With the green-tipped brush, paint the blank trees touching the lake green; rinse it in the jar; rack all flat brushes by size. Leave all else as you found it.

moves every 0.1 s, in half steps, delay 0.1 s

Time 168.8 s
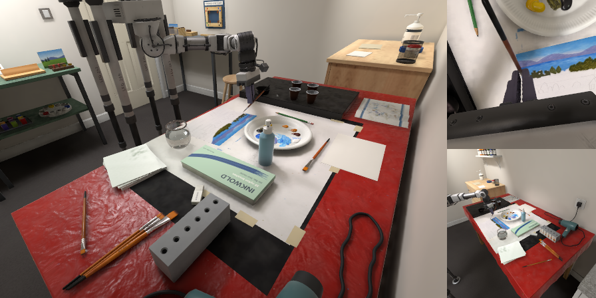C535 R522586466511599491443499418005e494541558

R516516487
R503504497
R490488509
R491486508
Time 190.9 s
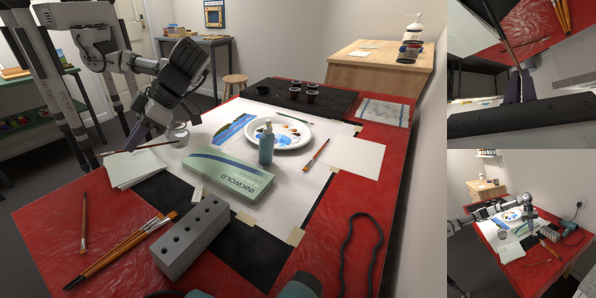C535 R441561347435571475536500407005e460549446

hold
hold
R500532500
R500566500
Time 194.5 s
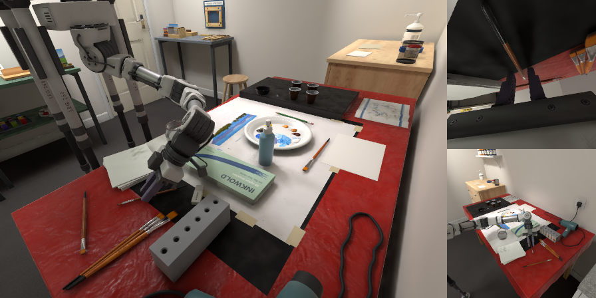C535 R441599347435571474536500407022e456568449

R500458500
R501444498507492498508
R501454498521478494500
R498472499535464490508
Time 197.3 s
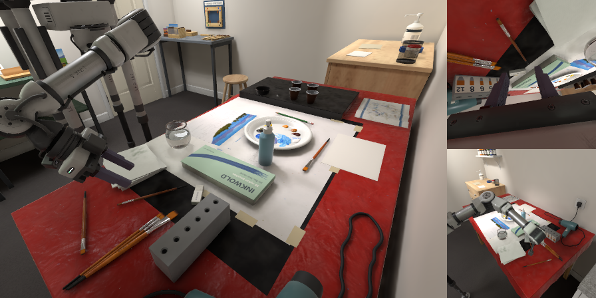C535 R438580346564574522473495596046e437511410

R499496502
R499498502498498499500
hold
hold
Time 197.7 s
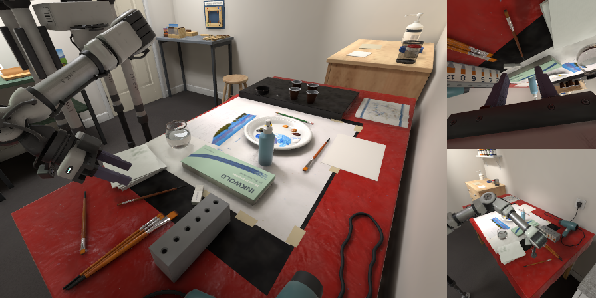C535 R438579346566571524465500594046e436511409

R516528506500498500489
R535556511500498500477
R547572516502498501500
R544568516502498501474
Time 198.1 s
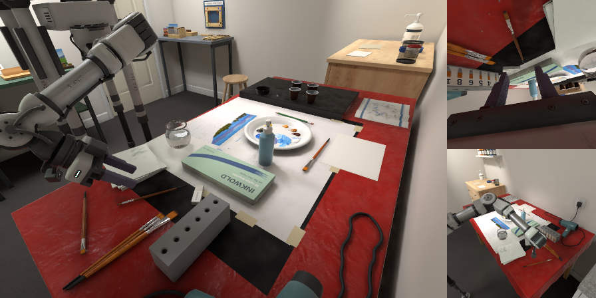C535 R441584347566571525464500593045e438514410

R533556514
R522544511
R515534504
R510530503
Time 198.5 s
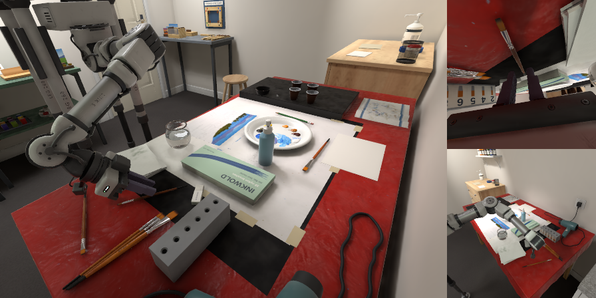C535 R448596350566571526463500593019e441520412

R506520502
hold
R502508501500500500480
hold
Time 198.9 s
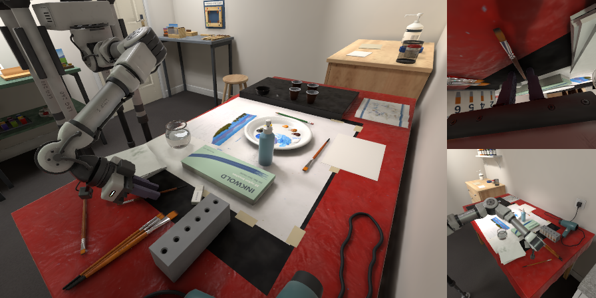C535 R449599350566571526463500593019e441522412

hold
hold
hold
hold
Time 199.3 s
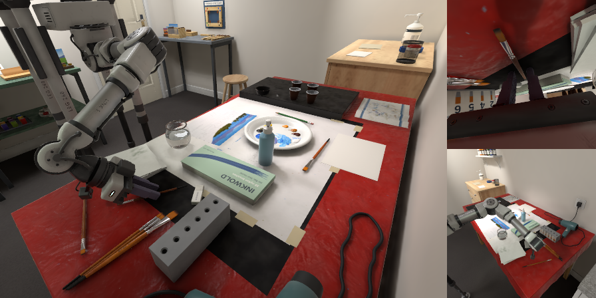C535 R449599350566571526463500593019e441522412

hold
hold
hold
hold
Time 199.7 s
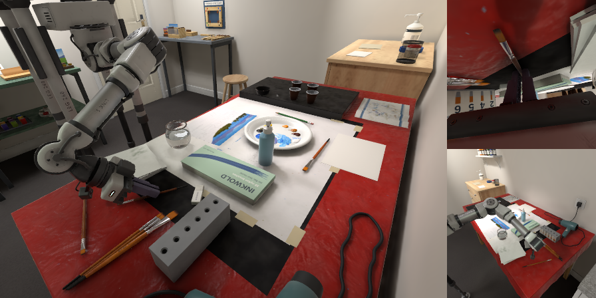C535 R449599350566570526463500593005e441522411

hold
hold
R503486503
R504466501502502501500
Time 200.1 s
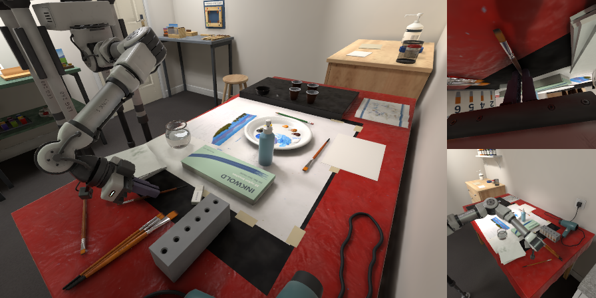C535 R449599350566570526463500593005e441522411

R506446499507510504500
R507446498516524506500
R511460496526542509500
R518474494536554509500
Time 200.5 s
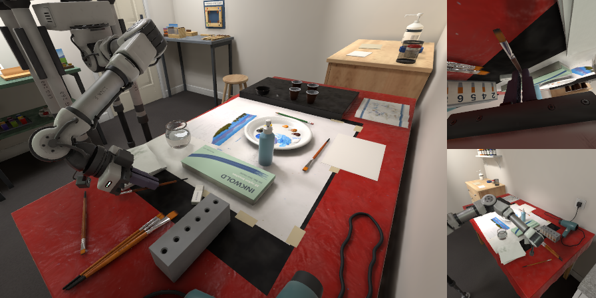C535 R450590350566571525471494595005e442516414

R521480494541562510500
R519482493544566510500
R519480495544568510500
R519480495545568509500
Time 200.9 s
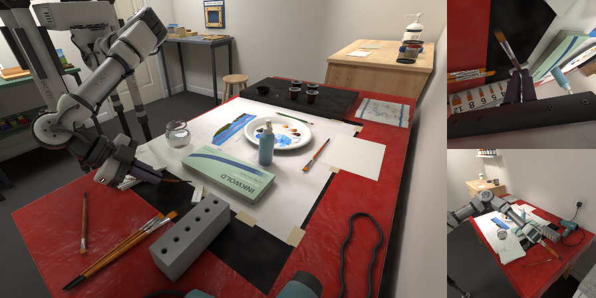C535 R454586349569570515512467594005e443510418

R521480494546568507500e517488530
R521480494546568504500e518494531
R519482493546568502500e525504536
R519480495544568500500e520498535
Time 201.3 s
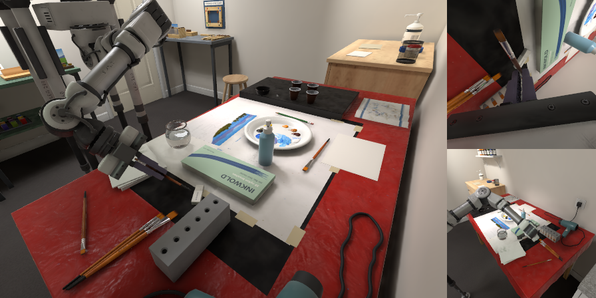C535 R458582348570571505553443563005e446506423

R518480494545568499500e525508536
R519480493547568497500e523506538
R519480493546568494500e523512535
R519482495545568493500e516496534
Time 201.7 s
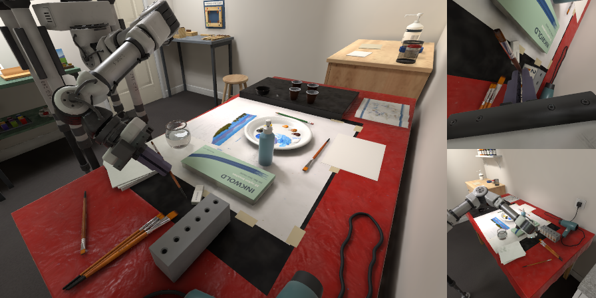C535 R462577346570571493571430511005e450507431

R518480494546568492500e518500538
R518480494545568490500e515498536
R518482494545568490500e518508538
R519480495543570486500e513498537
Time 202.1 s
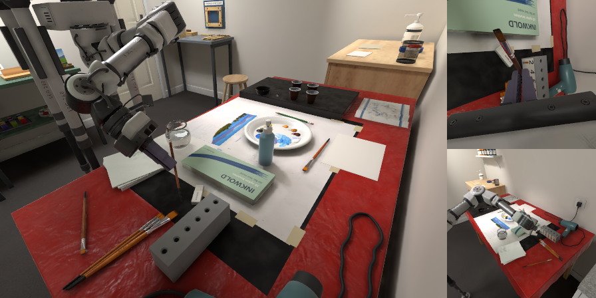C535 R466573345568571481556433451005e455507439

R518480494544570485500e512498536
R518478494542568483500e512500533
R516480493541568482500e508496530
R518480494541568479500e512504533
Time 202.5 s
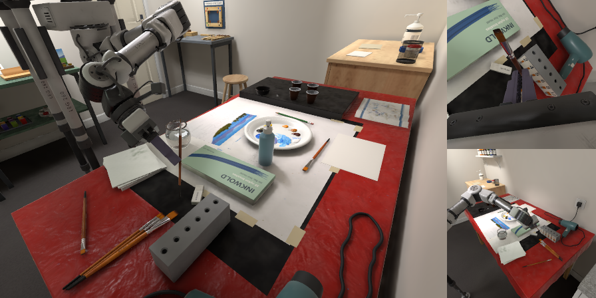C535 R470569344564571471516451415005e457507447

R518480494540568476500e509500533
R517482496539568478500e504492532
R517482496536566478500e506498531
R515482497532560477500e507502526
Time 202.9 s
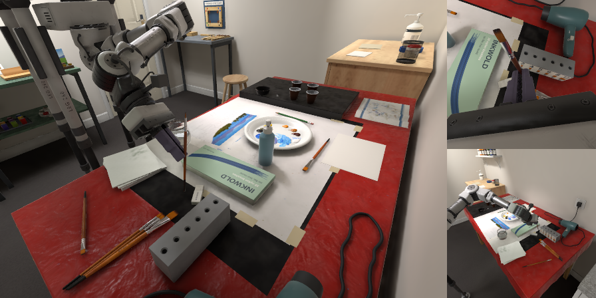C535 R473565343559571462467478408005e458507453

R511488496527548481500e503498518
R508490496520536485500
R504494498511520493500
hold
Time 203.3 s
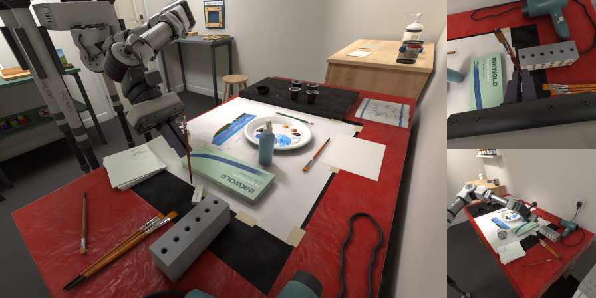C535 R475563342555572457440497420005e459506456

hold
hold
R500500500
hold
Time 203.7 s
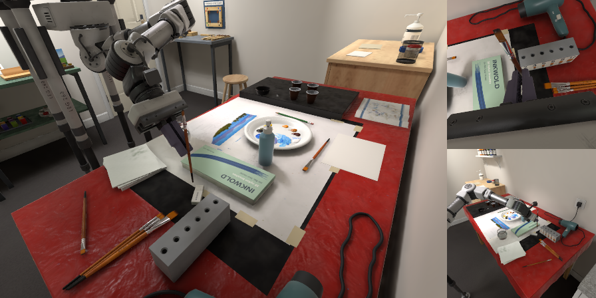C535 R476562342554572456438499422005e458506456

R510500491
R529500475
R545502459
R550502453501498498500
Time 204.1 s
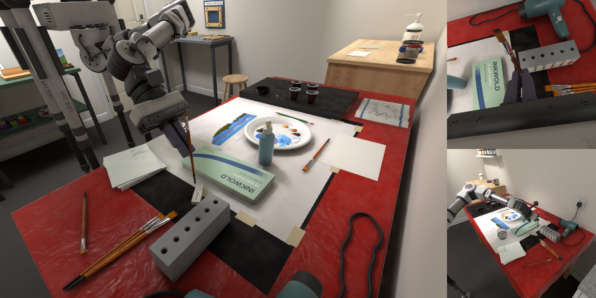C535 R478562340554572456438499422005e458506454

R547502456
R541504464
R528510476
R514516486
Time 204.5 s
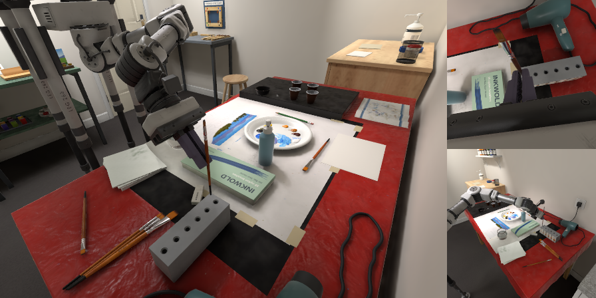C535 R488563332555572457439500421005e458510446

R504522495
R501526498
R500534500
R500540500
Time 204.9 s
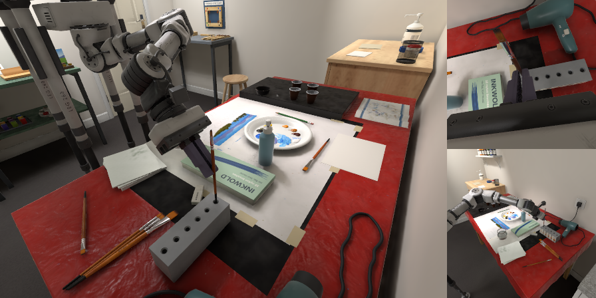C535 R490568330555572457439499421005e458513444

R497544500
R497540500
R500530500
R502516501
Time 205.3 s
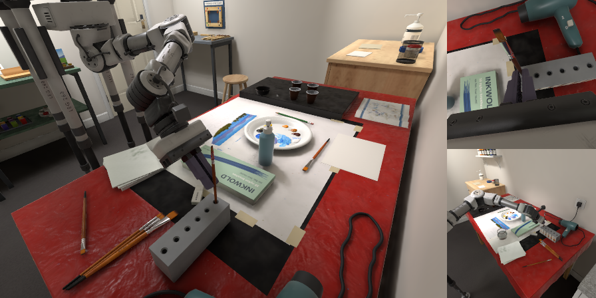C535 R489575330555572457439499421005e458516444

hold
hold
hold
R500500500500500500510
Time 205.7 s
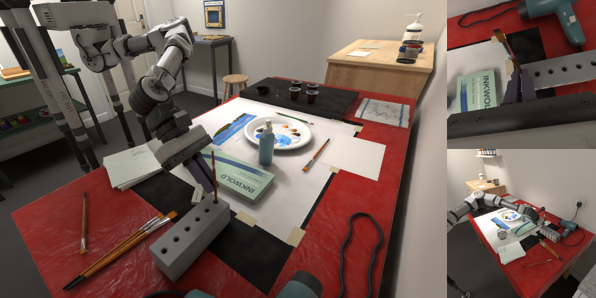C535 R490577330555572457439499421005e459517444

R500500500500500500508
hold
hold
hold
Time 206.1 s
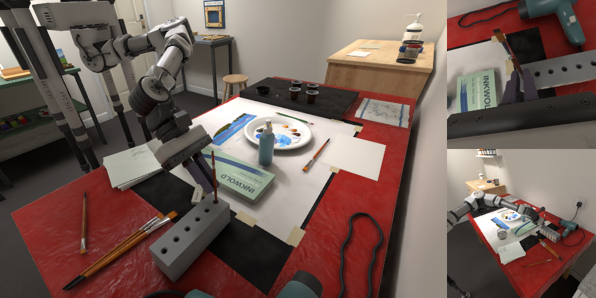C535 R490577330555572457439499421013e459517444

hold
R488494508
R465486526
R444478542497498503506
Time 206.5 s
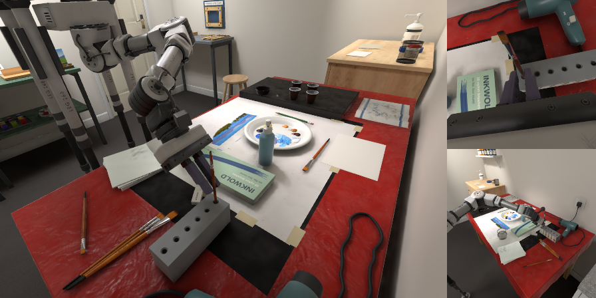C535 R489577330555572457439499421013e459517444

R432476547494496508500
R433484530485492521527
R445494501472486539500
R455504479467478556530
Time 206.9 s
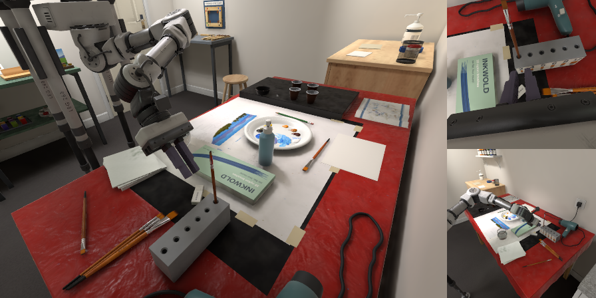C535 R476573338551573455441492420016e460513452

R460510467468474564500e515572510
R461510462472472565500e510568498
R463510464478470567500e505562488
R460508464486470569500e499554479
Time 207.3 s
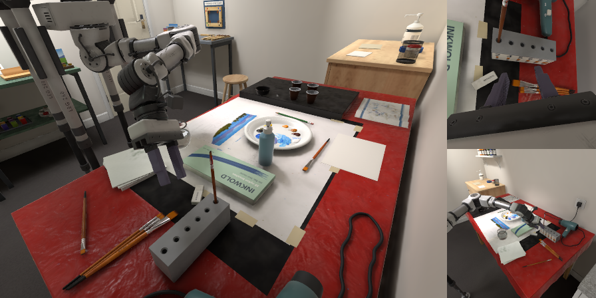C535 R468574333529578445467454418046e463525455

R460508464494468570500
R461510465502466569500
R461510465509464567500
R462512468517462564500
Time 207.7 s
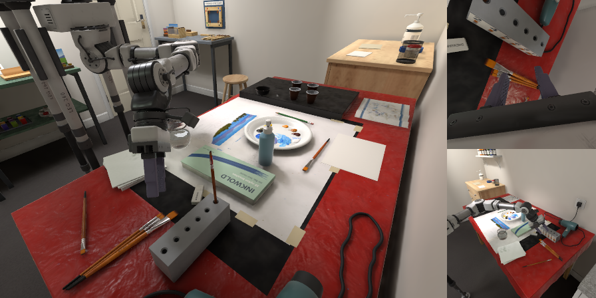C535 R460576325502582443513444418046e462535449

R462512468525460560500
R463510469531460554500
R465510471533462548500
R470508477531466538500
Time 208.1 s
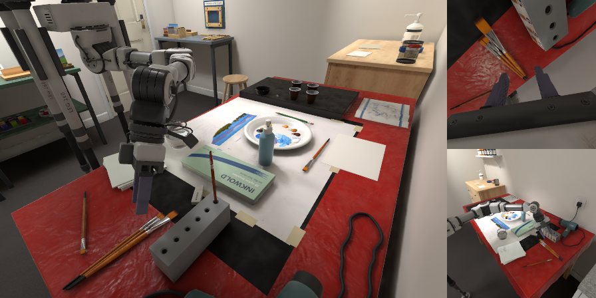C535 R452578319480587454555471421046e457537435

R477506481527472527500
R486504488517482517500
R494502495
R500500500502498501500
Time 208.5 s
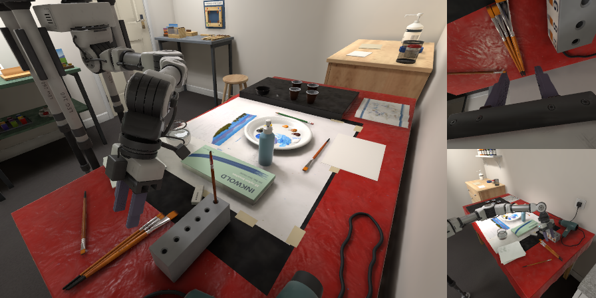C535 R447580315468588466573500432046e451537424

hold
hold
R488522493500502500481
R477544486500504500463
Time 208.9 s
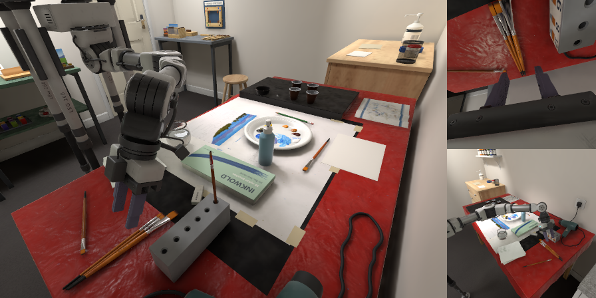C535 R447580315468588466574500432046e451537424

R470558483
R473554485500502500460
R478544489498502499500
R484536492498502499469
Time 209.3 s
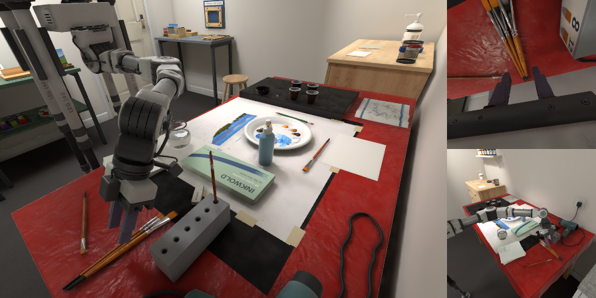C535 R441591311467588466572500431024e449543421

R491526492
R492524494
R495522496
R497520497
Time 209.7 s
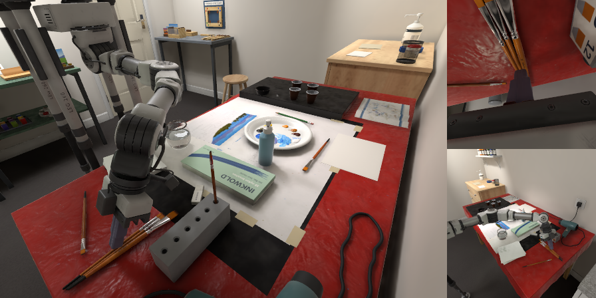C535 R439596310467588466572500430000e448545420

R501510496
R502508494
R508508491
R513508487
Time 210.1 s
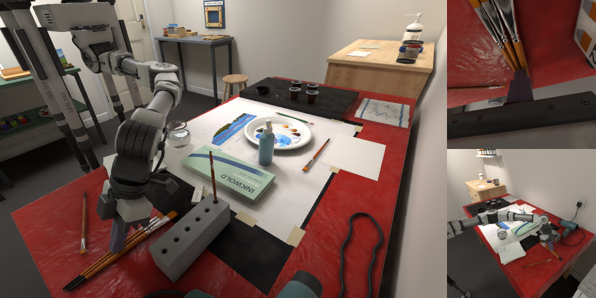C535 R439597309467588466572500430000e447546419

R516508484
R516508484
R514508486
R513508487
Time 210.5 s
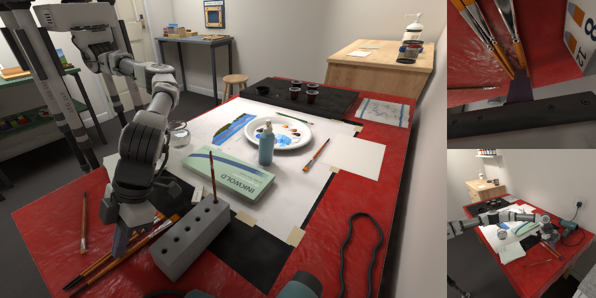C535 R442597306467588466571500430000e445545415

R509508492
R505506497
R504492498
R506472502501500498518
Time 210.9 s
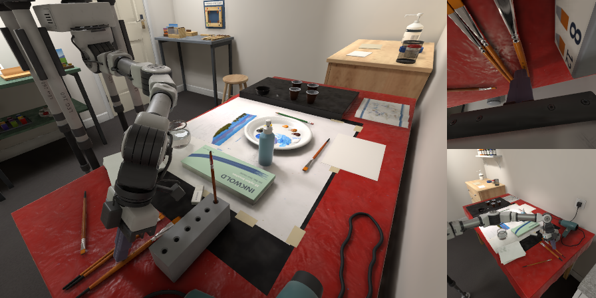C535 R443597305467588466571500430000e444545413

R509446505
R514432512500500500530
R515434513
R513446513
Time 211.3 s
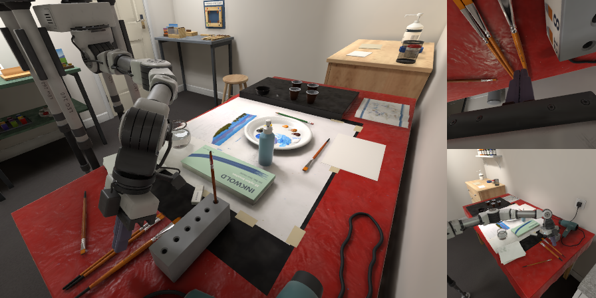C535 R445587307468588466572500430014e445539415

R508468509
hold
R500500500
hold
